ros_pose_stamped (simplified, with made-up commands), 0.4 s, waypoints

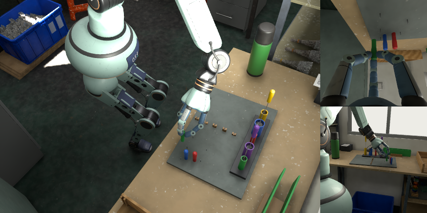R 373 -415 97, -25 -66 -71, 68 -64 36, 11, tips 0 -13 146, 12 8 147, -11 6 146. Base. Camera 498 -890 905, -23 55 -80, 96 28 -8
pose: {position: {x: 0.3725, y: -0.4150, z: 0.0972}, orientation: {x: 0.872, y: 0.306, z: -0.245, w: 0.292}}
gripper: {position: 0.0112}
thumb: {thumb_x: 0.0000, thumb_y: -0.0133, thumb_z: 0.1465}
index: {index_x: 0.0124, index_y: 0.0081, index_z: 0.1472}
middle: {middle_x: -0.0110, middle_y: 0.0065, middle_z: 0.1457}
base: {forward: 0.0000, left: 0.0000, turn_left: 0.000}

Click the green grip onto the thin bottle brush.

pose: {position: {x: 0.3997, y: -0.4172, z: 0.1023}, orientation: {x: 0.817, y: 0.504, z: -0.190, w: 0.204}}
gripper: {position: 0.0000}
thumb: {thumb_x: 0.0000, thumb_y: -0.0049, thumb_z: 0.1426}
index: {index_x: 0.0011, index_y: 0.0010, index_z: 0.1413}
middle: {middle_x: -0.0027, middle_y: 0.0018, middle_z: 0.1408}
base: {forward: 0.0001, left: 0.0001, turn_left: 0.000}
